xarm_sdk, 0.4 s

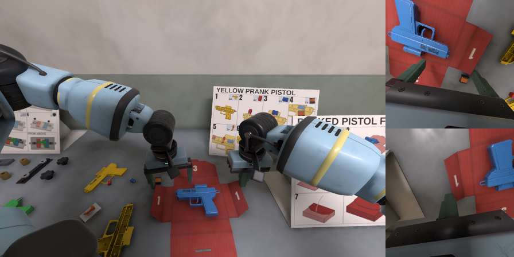R 556 45 838, 1 0 -100, -53 85 -1, 0. L 444 248 841, 3 -4 -100, -62 78 -5, 110. Base. Camera 222 43 1230, 74 42 -53, 49 -87 0
right.set_servo_cartesian([556.3, 44.6, 838.2, -179.6, 0.1, -147.9])
right.set_gripper_position(0)
left.set_servo_cartesian([444.2, 248.2, 841.4, -177.1, -0.3, -141.3])
left.set_gripper_position(850)
base.move(0.0, 0.0, 0.0)

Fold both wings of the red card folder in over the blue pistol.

right.set_servo_cartesian([557.7, 41.8, 832.6, -180.2, 0.2, -147.9])
right.set_gripper_position(1)
left.set_servo_cartesian([442.2, 252.6, 836.5, -176.3, -0.3, -141.2])
base.move(-0.1, -0.1, 0.0)
